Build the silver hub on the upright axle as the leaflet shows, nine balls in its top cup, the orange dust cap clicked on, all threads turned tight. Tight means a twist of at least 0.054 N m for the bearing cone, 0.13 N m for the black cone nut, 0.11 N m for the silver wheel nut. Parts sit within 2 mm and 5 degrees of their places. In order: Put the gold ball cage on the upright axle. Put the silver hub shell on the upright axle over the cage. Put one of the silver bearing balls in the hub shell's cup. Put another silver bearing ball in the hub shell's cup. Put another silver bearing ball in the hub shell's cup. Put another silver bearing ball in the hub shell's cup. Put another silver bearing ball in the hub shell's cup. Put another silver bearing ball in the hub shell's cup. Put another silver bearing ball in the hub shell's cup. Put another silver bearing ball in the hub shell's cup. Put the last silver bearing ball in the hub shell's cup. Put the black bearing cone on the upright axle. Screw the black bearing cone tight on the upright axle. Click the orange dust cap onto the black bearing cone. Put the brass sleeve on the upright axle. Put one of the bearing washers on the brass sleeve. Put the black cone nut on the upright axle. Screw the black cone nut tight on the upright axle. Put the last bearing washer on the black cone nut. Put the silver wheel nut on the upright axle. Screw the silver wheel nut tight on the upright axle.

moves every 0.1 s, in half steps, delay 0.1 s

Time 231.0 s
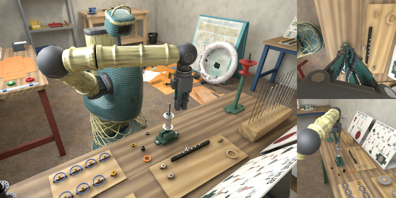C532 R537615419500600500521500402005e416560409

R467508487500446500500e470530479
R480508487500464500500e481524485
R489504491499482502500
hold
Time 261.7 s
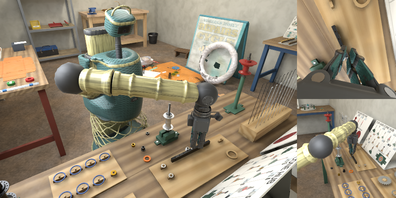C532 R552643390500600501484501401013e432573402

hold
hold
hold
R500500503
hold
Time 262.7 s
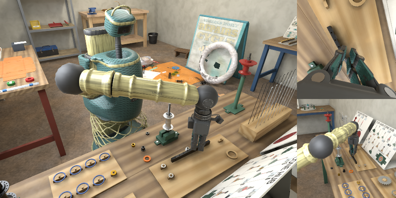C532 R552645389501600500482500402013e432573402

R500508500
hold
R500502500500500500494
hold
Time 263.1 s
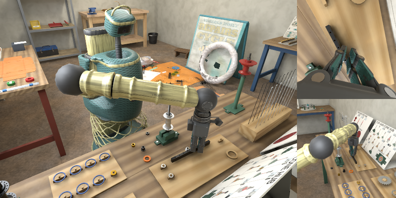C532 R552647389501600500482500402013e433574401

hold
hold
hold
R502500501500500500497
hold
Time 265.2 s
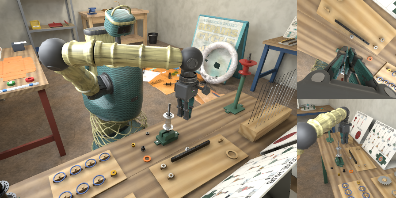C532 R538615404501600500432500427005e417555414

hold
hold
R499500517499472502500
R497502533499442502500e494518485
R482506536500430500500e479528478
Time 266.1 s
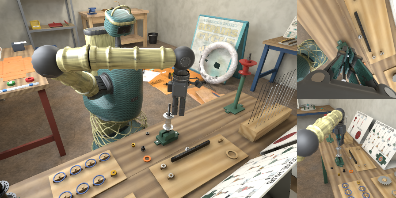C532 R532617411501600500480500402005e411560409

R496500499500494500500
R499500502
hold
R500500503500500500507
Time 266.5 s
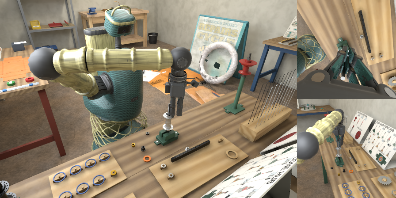C532 R531617411501600500488500401005e409561408

hold
hold
hold
R504498501
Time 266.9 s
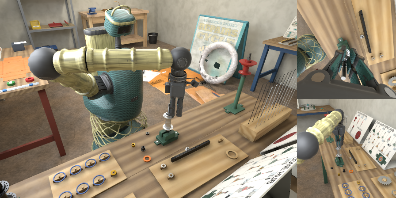C532 R530617412501600500488500401013e409561408

R521494506
R539490512
R545490514
R537490511
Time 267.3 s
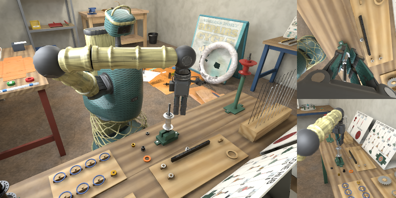C532 R536616413501600500488500401013e414560409

R521494506
hold
hold
hold
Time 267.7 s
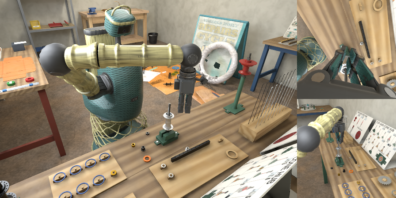C532 R540615414501600500488500401013e419558411

hold
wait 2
R502494478500482500521e504516488
R503486454499460502500e506528479
R498486430500438500500e502538471
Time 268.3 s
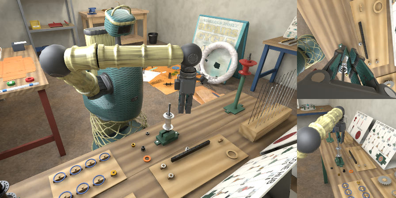C532 R540614411501600500497500400023e419559410

R489490426500422500500e495542468
R473504434499414502500e480546467
R458522447497412500500e465550467
R441536469497412500500e445554467
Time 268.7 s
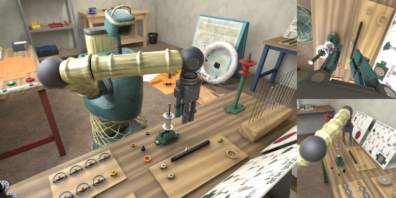C532 R536614397500600501552500415034e417568403

R427550483499412502500e428556469
R420558496499416502500e422558473
R417562499499418502500e417562476
R416562500499418502500e418562482
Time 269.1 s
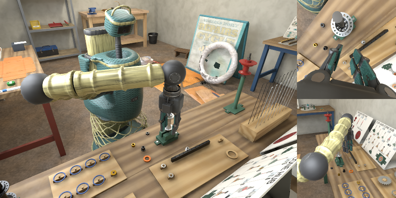C532 R520625393500600500593500463034e403581397

R418562502499418502500e419562487
R419562503500420500500e419562493
R423556501502424501500e424558497
R442542500500442503500e444542500
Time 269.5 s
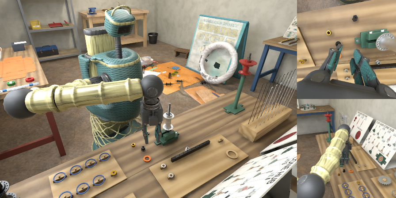C532 R502638394501600500597499522034e385594394

R463528502499462502500e466526501
R485512503499482502500
hold
R500500500502500501500
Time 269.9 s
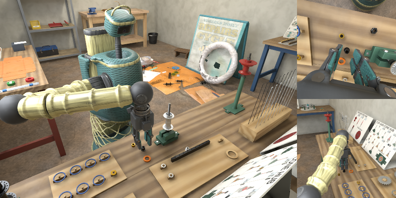C532 R495643394500600500589500545034e376601394

R500500500
hold
hold
hold
hold
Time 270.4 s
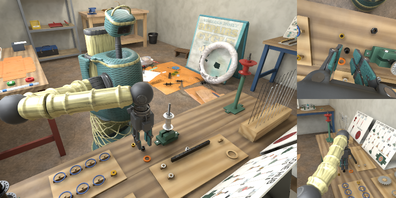C532 R495643394500600501589500545034e376601394

R502510501
R503522502
R502530501
R502532501
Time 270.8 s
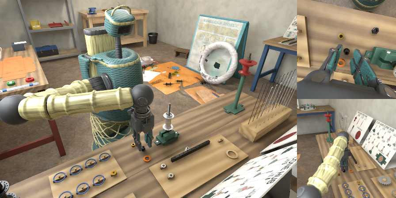C532 R496646394500600501589500545034e376601394

R502524501
R502514501
hold
hold
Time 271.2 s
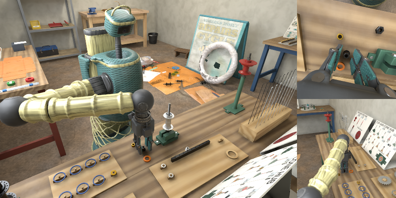C532 R496651394500600501589500545034e376603393

R500498500500500500473
hold
hold
hold
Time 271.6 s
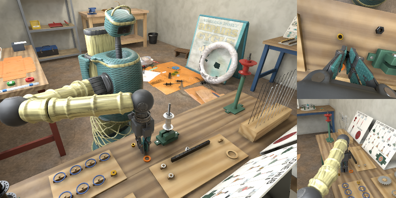C532 R496651394500600501589500545011e376603393

hold
R502500501500500500496
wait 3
R499476502
R502448504500498500500e505484504
R511420511498484499500e518474504
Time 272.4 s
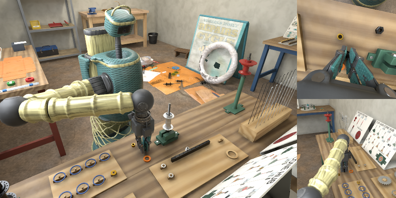C532 R496651394500600501589500545011e376602393

R521406519499470502500e530464503
R527398524499460502500e540458504
R530400526499456502500e542456505
R530400526500454500500e545456507
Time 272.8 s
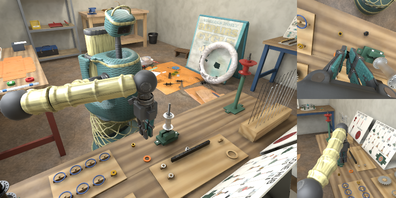C532 R499630397500600500579500561011e381595394

R532402527500454500500e543442516
R537406531499452502500e544432522
R543410536499450502500
R554434545499452502500
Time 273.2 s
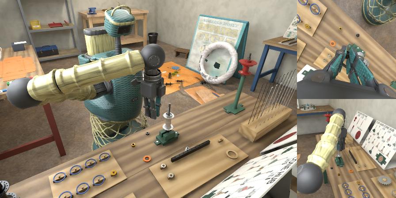C532 R506609403500600500553500585011e391583397

R559458548500454500500
R552478541500464500500
R538490529500478500500
R517498514501490498500
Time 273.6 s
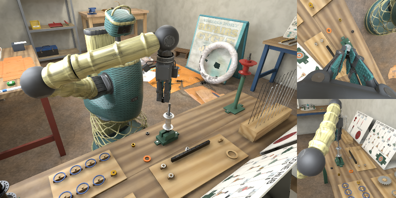C532 R518598412499600500523500597011e404575400

hold
hold
hold
R502500501
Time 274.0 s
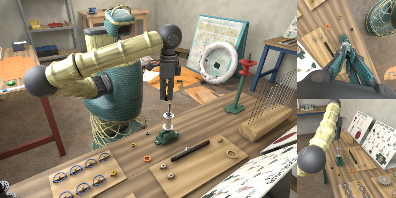C532 R520598413500600500518500598011e406575400

hold
hold
hold
R504500501
R508502499
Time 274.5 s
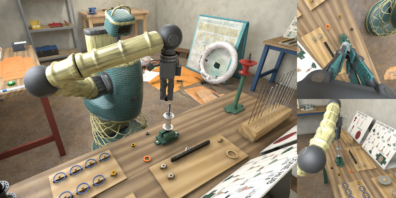C532 R520598413500600500518500598011e406575400

R512502497
R511502496
R510502497
R511502499e512506497
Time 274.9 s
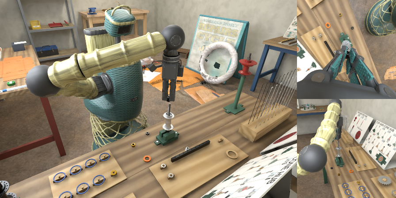C532 R522599413500600500518500598011e408574400

R508504499
R506508499
R502510501
R500512500
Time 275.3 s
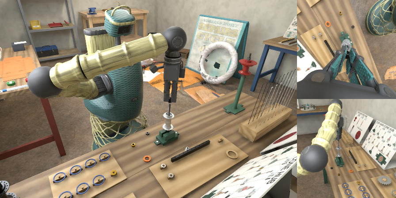C532 R524600412500600500518500598011e409575399

R500512500
R500512500
R500500500500500500500
hold
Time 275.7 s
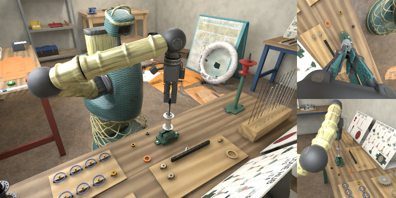C532 R524601413500600500518500598011e409576399

hold
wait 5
R499502502
R499504502
R500504500
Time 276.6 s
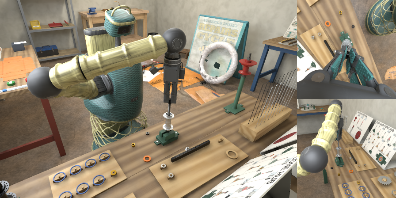C532 R524601412500600500518500598011e408576399

hold
R503502500
hold
R503500502
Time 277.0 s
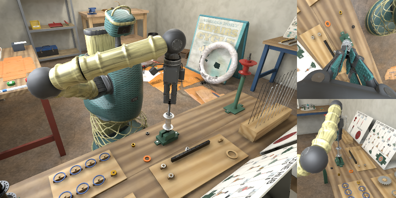C532 R524602412500600500518500598011e408576399

R502502504
R502504504500500500500
R500504503
hold
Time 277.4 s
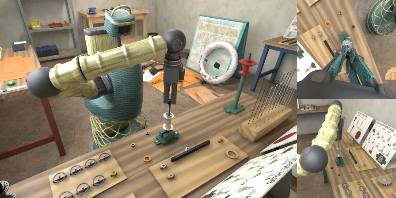C532 R524602412500600500519500598011e409576399

hold
R502500501
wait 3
R502502501
R500504500
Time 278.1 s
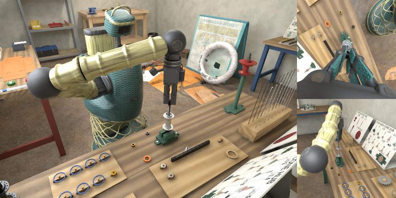C532 R524603412500600500518500598011e409576399

R500508500
R500510500
R500510500
R502510501
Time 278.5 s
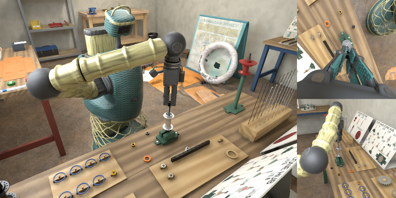C532 R524604412500600500518500598011e408577398

R502510501
R500510500
R500512500
R500512500
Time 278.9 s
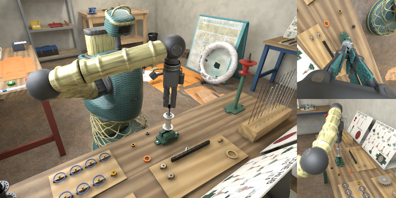C532 R524607412500600500518500598011e408577398

R502512501
R502510501
R502512501
R502512501
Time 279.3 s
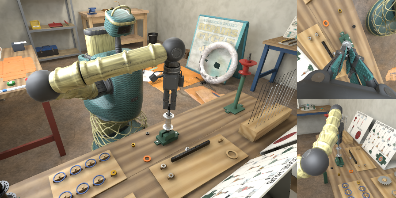C532 R524609412500600500518500598011e407578398

R500512500
R500510500
R502512501
R502512501
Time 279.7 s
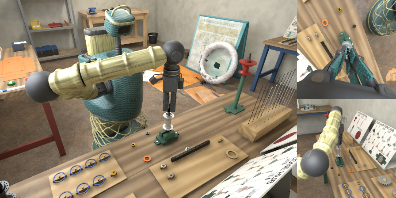C532 R524612412500600500518500598011e407579397

R502512501
R500510500
R500512500
R502508501
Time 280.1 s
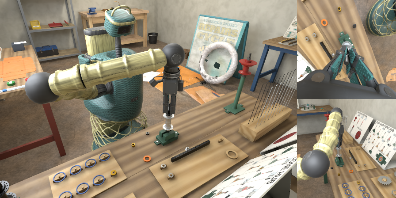C532 R524614412500600500518500598011e407580397

hold
hold
R500502500500544500500e498494503
R500502500500586500500
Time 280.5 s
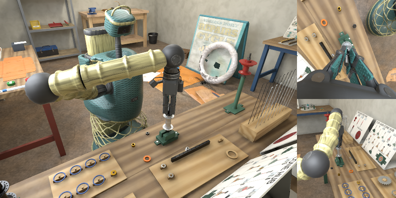C532 R523615412500600500518500598011e407580397

R500500500500604500500e492472517
R500500500501606498500
R500500500501606498500e491470518
R499500502500606500500
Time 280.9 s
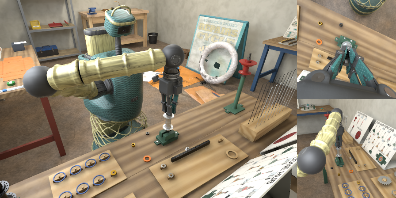C532 R523615412500600501583500555011e405575400

R499500502502604501500
R499502502501604498500e493468522
R497502500501604498500
R497500500502606501500e494466524
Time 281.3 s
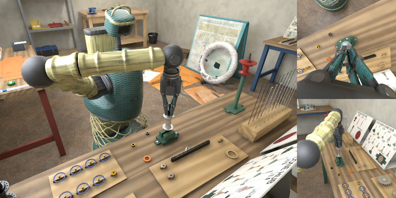C532 R523615412501600500598499480011e403568404

R497500500502606501500
R497500500502604501500e497462530
R497500500500604500500
R496500502502604501500e499460534
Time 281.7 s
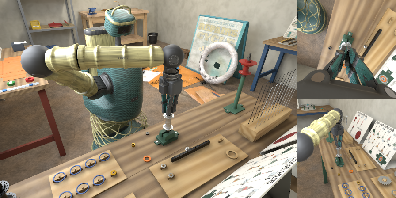C532 R523615412501600500556500417011e402560410

R496502502502606501500
R496502502502606501500e502456540
R496502502502604501500
R496502502502604501500e506454548
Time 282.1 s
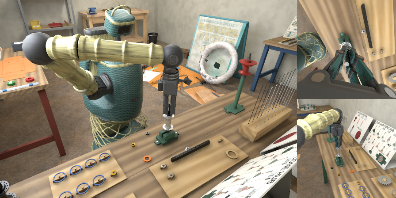C532 R523615412501600500480500402011e402551418

R498502503502604501500
R498502503502606501500e514452554
R498502503502606501500
R498502503502606501500e520450562
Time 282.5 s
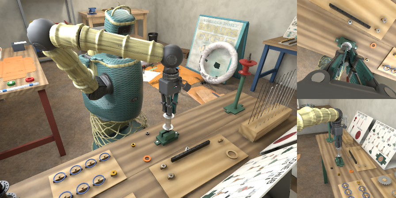C532 R523615412501600500417501445011e404541429

R498502503502604501500
R498502503502604501500e530452569
R499502504502606501500
R500502503502606501500e541456578
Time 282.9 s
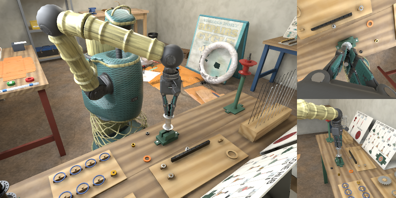C532 R523615412501600500402501519011e408530443

R500502503502604501500
R500502503502604501500e547462582
R500504503502606501500
R500504503502598501510e556472581
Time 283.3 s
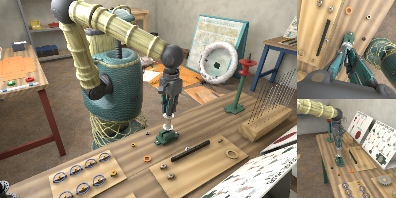C532 R523615412500600500444500583011e417521460

R500502503499562502500
R500502503499522502500
hold
hold
